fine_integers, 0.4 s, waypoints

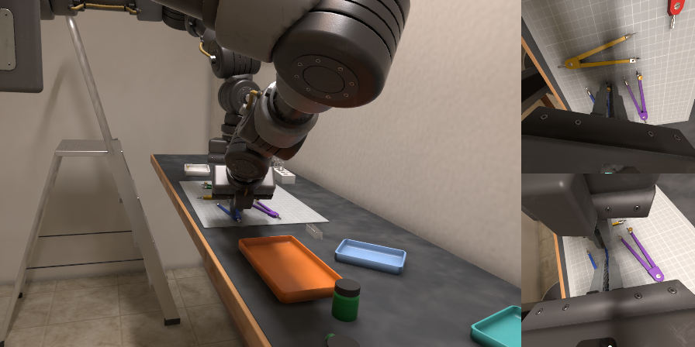R 473 -79 19, 26 70 -67, 94 -35 0, 5. L 489 -35 23, 0 0 -100, 80 -60 0, 7. Base. Camera 105 -786 257, 50 84 -21, 87 -50 6
47319,-7875,1858,-20584,-14365,-9239,469,48923,-3538,2280,28069,14088,18,689,0,0,0

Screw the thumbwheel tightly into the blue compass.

47305,-7813,1779,-20625,-14244,-9281,46,48998,-3485,2358,31403,-1235,11,0,0,0,-4
